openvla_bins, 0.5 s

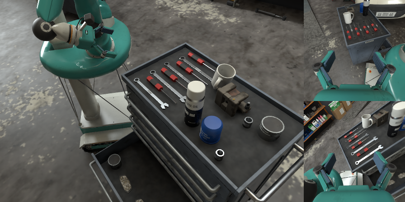R -137 -213 822, 85 5 52, 18 91 -38, 96. L 29 -605 1155, 36 92 -18, -93 34 -10, 96. Camera 1574, -6 -67 -74

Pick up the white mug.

131 155 159 128 128 128 255 130 156 159 128 128 128 255
